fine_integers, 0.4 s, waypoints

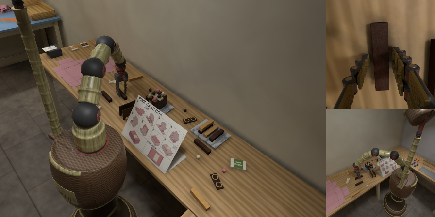R 659 335 33, -1 -1 -100, -93 37 1, 43. Base. Camera -511 -721 1222, 66 38 -65, 54 -84 7
65876,33534,3278,17576,-25908,8,4272,0,0,0

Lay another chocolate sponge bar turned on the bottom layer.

65852,33522,3326,17578,-25915,9,2779,-8,-17,-3
